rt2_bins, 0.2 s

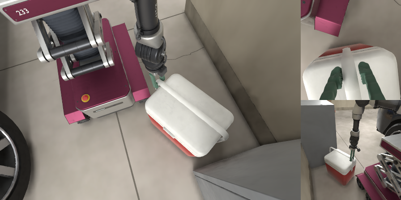R 369 304 417, -6 9 -99, -50 86 11, 29. Camera 696 209 1076, -36 4 -93, 31 95 -8

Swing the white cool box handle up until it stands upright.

0 126 133 129 128 127 131 179
